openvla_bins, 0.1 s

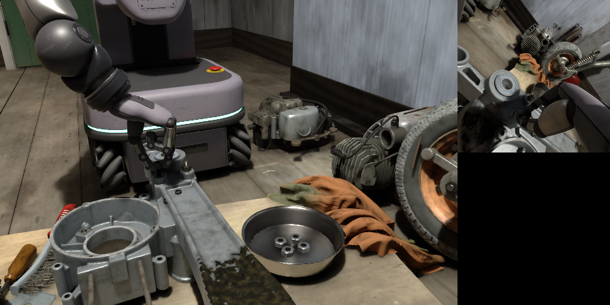R -108 14 608, 4 92 39, 97 -12 19, 4, tips 13 27 104, 13 52 106, 5 37 55, -8 35 49. Camera 465, -4 -92 -39

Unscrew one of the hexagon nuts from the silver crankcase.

128 128 128 130 166 144 29 128 127 128 128 129 128 128 128 128 128 128 128
